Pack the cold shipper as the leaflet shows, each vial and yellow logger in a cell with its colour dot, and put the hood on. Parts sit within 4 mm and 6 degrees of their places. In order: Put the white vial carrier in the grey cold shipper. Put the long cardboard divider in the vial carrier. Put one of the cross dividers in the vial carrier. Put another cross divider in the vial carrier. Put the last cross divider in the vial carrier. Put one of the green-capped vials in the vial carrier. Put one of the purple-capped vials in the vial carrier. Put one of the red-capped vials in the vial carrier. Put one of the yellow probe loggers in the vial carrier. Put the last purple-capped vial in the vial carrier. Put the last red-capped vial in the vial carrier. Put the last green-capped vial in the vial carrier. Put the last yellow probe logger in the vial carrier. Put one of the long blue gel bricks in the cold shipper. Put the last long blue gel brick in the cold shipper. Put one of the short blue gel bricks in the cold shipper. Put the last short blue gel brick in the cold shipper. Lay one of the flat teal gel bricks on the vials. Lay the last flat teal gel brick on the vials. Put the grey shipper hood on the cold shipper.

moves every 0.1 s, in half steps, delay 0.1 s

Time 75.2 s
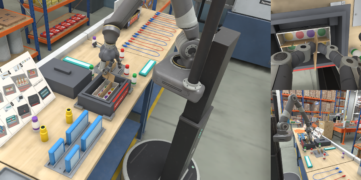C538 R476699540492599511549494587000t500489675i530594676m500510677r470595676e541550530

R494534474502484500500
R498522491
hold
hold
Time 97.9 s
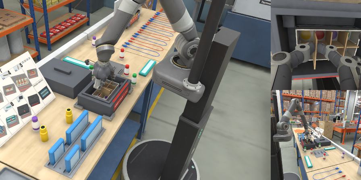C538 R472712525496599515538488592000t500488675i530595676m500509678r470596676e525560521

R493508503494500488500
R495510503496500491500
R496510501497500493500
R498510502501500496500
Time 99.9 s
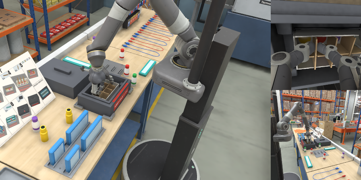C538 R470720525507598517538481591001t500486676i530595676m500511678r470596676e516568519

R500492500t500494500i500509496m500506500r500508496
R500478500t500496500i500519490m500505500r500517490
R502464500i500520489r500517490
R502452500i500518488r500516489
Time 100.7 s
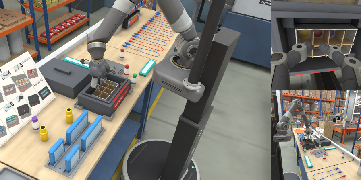C538 R470709525506598517538482591012t500481676i530621660m500517678r470621660e524561521

hold
R502498500t500495500m500504500
R510488509500504500500t500487500m500513500
R524478522500508502500t500482500m500517500
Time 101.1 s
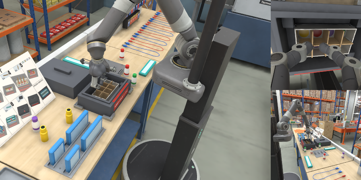C538 R471708525507598517538481591015t500480676i530625657m500518678r470625657e525560521

R545478543497516503500
R566486562495524505500t500491500
R581496578495530505500
R587502586495532505500
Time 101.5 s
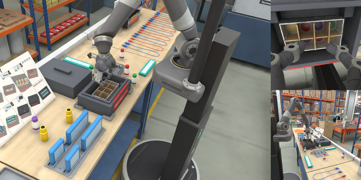C538 R480705534506599515549484586045t500465676i530625657m500533678r470625657e532555526

R589504586495532505500m500501500
R591504587493534505500
R591506587493534505500
R589506584495532503500
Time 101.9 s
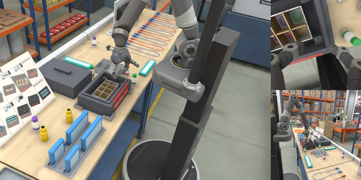C538 R499706553505600508569491571048t500463676i530625657m500534678r470625657e542550535

R579508576496530501500
R565512564496526501500e518500545
R545518547498516500500
R526522529498510498500
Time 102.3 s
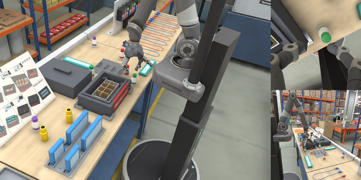C538 R517708569503600502584496554048t500463676i530625657m500535678r470625657e548548546

R509514512
hold
hold
hold
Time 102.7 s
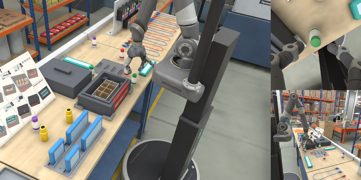C538 R520711573504600501586496550048t500463676i530625657m500535678r470625657e546550550

hold
hold
R500510500t500508500m500491500
R502522500t500512500m500488500
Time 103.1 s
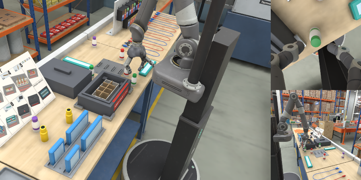C538 R520711573504600502586495550048t500463676i530625657m500535678r470625657e546550549

R500532502500500502500t500512500m500488500
R502534500t500501500m500498499
R502526500t500504499i500499501m500493498r500498502
R502518498502500500500t500501500i500500499m500499500r500499500
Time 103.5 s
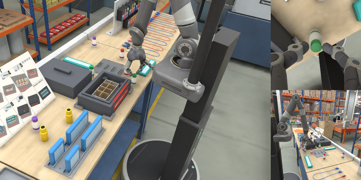C538 R520718573504600501586496551028t500473676i530625657m500524678r470625657e539554554

R500510498t500505499i500499501m500493499r500499501
Rt500507498i500496504m500490497r500496504
Rt500509497i500493506m500486495r500493505
Rt500507498i500491507m500490497r500491507
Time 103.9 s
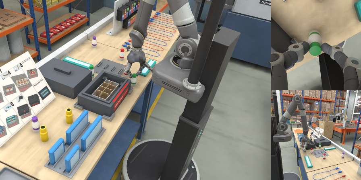C538 R520719573504600502586496550021t500475675i530621660m500520677r470621661e537555554

R500496500t500508498i500492506m500490497r500492506
R500480502i500493505r500492505
R498458502t500508498i500493505m500488496r500492505
R495430497i500492505r500492505
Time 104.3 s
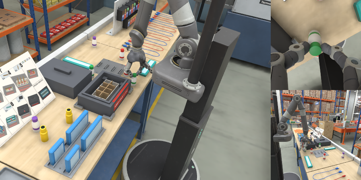C538 R520716573503600502586496550020t500476675i530612668m500520677r470610668e542552551

R490410491500502500500t500509497m500486495r500492505
R473402482i500497502r500492505
R453404473500504500500i500497502r500494503
R427428461498508500500
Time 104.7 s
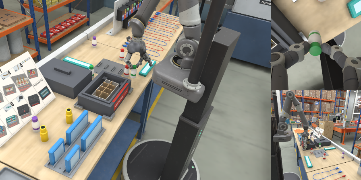C538 R516697570503600502587496549020t500476675i530605672m500520677r470601674e562544540

R405458448498508500500i500499500
R394490443498510498500r500498501
R394510443500510500500i500500499r500497501
R405520448500508502500i500497501
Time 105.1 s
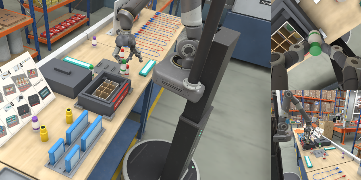C538 R495690559504600502590496543020t500476675i530603673m500520677r470598675e552546538

R424522456498506502500i500495502e434522501
R447524469498504502500i500494503r500499500e450520505
R469524485500504502500i500494503
R487514493
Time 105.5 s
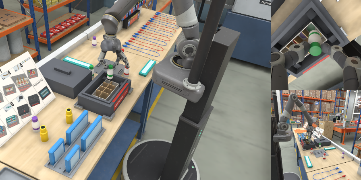C538 R481694551504600502592496539020t500476675i530599674m500520677r470595676e542550538

hold
hold
hold
hold
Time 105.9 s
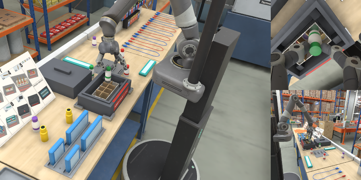C538 R480696550503600502592496538020t500476675i530595676m500520677r470595676e540551537

R500504502
R501508504
R501512504
R502512502
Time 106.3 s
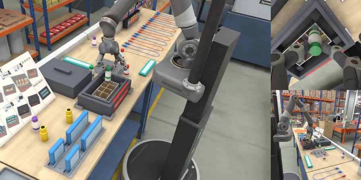C538 R480697551503600501592496538020t500476675i530595676m500520677r470595676e539552538

R500510500
R500510500
R500510500
R502510500
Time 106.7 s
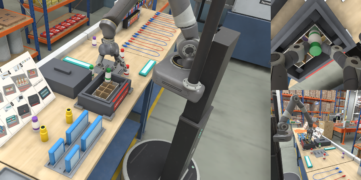C538 R480699551503600501592496538020t500476675i530595676m500520677r470595676e537552538

R500510500
R500510500
R500510500
R500512500
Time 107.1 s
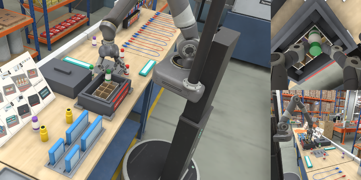C538 R480702551503600501592496538020t500476675i530595676m500520677r470595676e535553538

R500512500
R500510500
R500510500
R502510500
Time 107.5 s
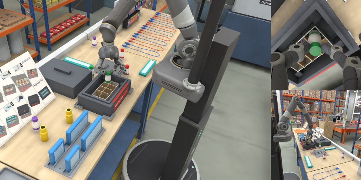C538 R480704551503600501592496538020t500476675i530595676m500520677r470595676e533554538

R502510500
R500510500
R500510500
R500510500
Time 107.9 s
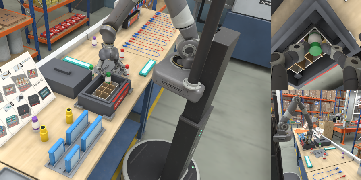C538 R480707551503600501592496538020t500476675i530595676m500520677r470595676e531556539

R500512498
R500512498
R500510500
R500510500
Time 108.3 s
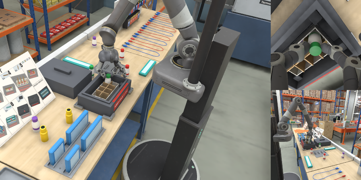C538 R480710550503600501592496538020t500476675i530595676m500520677r470595676e529557539

R500510500
R500506500
hold
hold
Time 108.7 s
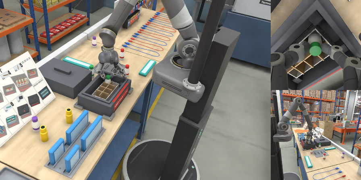C538 R480711550503600501592496538020t500476675i530595676m500520677r470595676e528558539

R502500500t500507498m500489496
R502502500t500503499m500495499
Rt500499500m500501500
R500500500t500498500m500502500
R500498500t500497500m500503500
R500494500t500496500m500504500
R499480504t500489500i500512494m500511500r500512494
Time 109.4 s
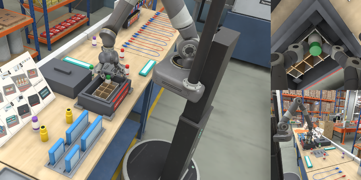C538 R480711551503600501592496538025t500474675i530595676m500522678r470595676e528558539

R496468516500498500500i500519490m500511500r500517491
R486474552502496502500i500519489m500509500r500517491
R477490589503494505500i500514491r500516489
R470498614505490505500r500514489
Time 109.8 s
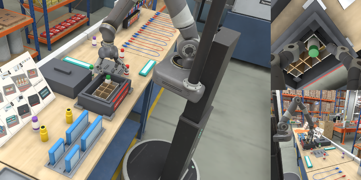C538 R478706558502600502592497540045t500464676i530614666m500533678r470611668e531556540

R468500622507490506500i500505496r500511491
R468500622509490506500i500508493
R467500624509490506500e487522557
R465500625508490508500r500502499
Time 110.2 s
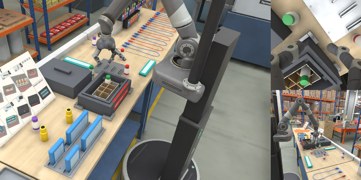C538 R470706585498600507588499547047t500464675i530621660m500534678r470623658e528560551

R467502626508490508500
R467502624509490506500i500501499
R466500623509490506500
R466500623509490506500
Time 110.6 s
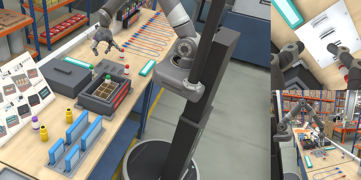C538 R462706617492599513583500555047t500464675i530624657m500534678r470625657e524568567

R467500624509492506500
R467500624509492506500
R466502621511490507500
R466502623511490507500e500552564
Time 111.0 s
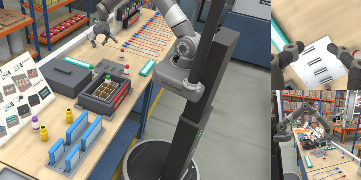C538 R455706641488598517580499560047t500464675i530624657m500534678r470625657e522575577

R466500623509490506500
R466500623509490506500
R466502621511490507500
R469506610511492507500
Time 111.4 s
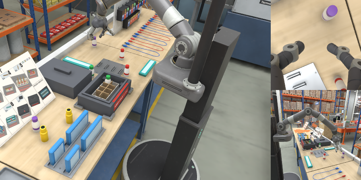C538 R448707669483596522575498566047t500464675i530624657m500534678r470625657e521589591

R472510596509494506500
R478516567507494506500
R485520540
R493512515
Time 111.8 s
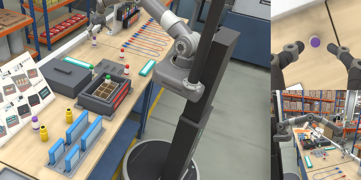C538 R443710687479594526571497570047t500464675i530624657m500534678r470625657e520607601

hold
R498498500
hold
R498502498t500503500m500496500
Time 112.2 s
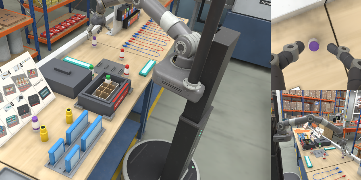C538 R442710689478594527572497570047t500464675i530624657m500534678r470625657e520610602

R498510498t500511500m500489500
R498520498m500489500
R498532498t500511500m500489500
R500534498t500502500i500499501m500497500r500499501
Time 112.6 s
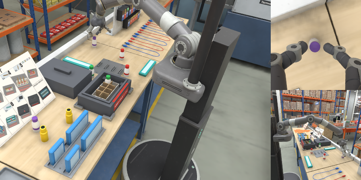C538 R442714688478594527572497570029t500472676i530624657m500525678r470625657e520611603

R500528498t500505499i500495504m500492498r500497503
R500518500t500499500i500501500m500499500r500499500
R500510500t500504499i500499501m500494498r500499501
Rt500507498i500494505m500490497r500497503
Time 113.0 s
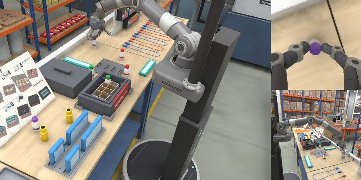C538 R442719688478594527572497570023t500475675i530622659m500521677r470622659e519614603

Rt500509497m500487495r500492506
Ri500492506r500493506
R500498498i500492506r500492506
R504486491500496498500t500508498i500492505m500488496r500492506
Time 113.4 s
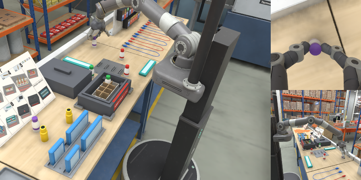C538 R442719688478594527572497570020t500476675i530615665m500520677r470617664e519614603

R509472479500492498500i500492505
R521468452499484496500i500492505r500492505
R534472422497476493500i500492505r500493504
R543474403498470491500i500492505r500494504
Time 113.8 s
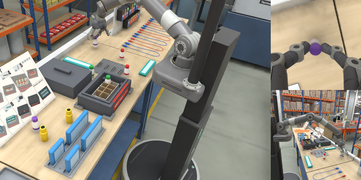C538 R445714680478594525565495576020t500476675i530606671m500520677r470608670e521605601

R545474393496466491500i500492504r500494503e542408471
R548474388496464491500e547416474
R548474388496464491500
R548474388494464490500i500497501r500496502
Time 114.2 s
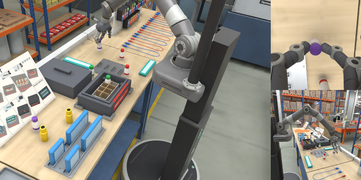C538 R457708653478596517540493592020t500476675i530597675m500520677r470600674e532580592

R546476388494464492500
R546476389494464492500r500495502
R544474389495462495500
R540472388495460495500
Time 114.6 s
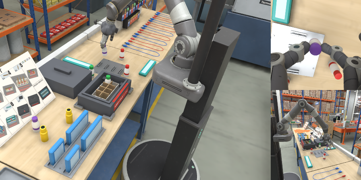C538 R466703632479597510516494599020t500476675i530595676m500520677r470596676e539569586

R537472385493458494500
R532472386493458496500e547464474
R528472385492456498500e547468474
R524468385494454499500e541470473
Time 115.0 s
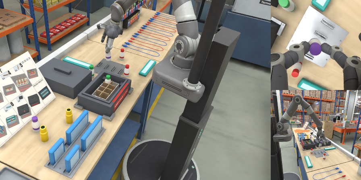C538 R474697606480598500484496599020t500476675i530595676m500520677r470595676e549559578

R519466383494452501500e537472472
R511466381491450502500e533478473
R504466382491448502500e528484478
R498466383493446505500
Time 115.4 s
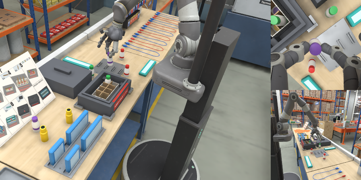C538 R478689577481597488445499583020t500476675i530595676m500520677r470595676e559552569

R494468384490444506500
R490480381490442510500
R490498385491444512500
R491526406491456510500
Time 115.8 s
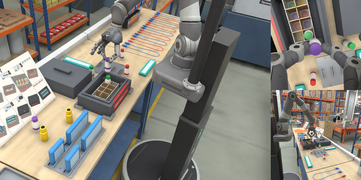C538 R477685554482596477418498557020t500476675i530595676m500520677r470595676e561550567

R491550432492468506500
R492552463495482505500
R497542487
R502526498
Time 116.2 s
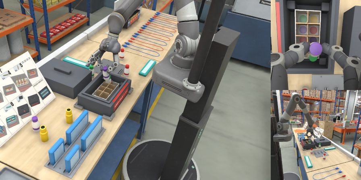C538 R476695540483594470408496539020t500476675i530595676m500519677r470595676e552556575

R502512502
hold
hold
R498496500
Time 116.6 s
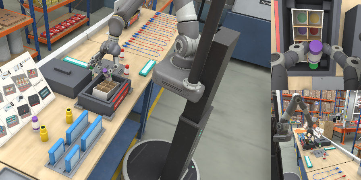C538 R476696541483594470408496539020t500476675i530595676m500519677r470595676e552557576

R497494497
R499494496
R499494496
R498494498
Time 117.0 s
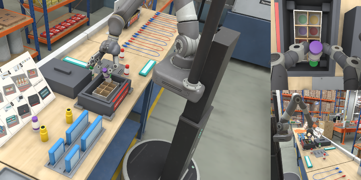C538 R476695540483594470408496539020t500476675i530595676m500519677r470595676e552556575

R497494497
R497492495
R499492494
R499490496
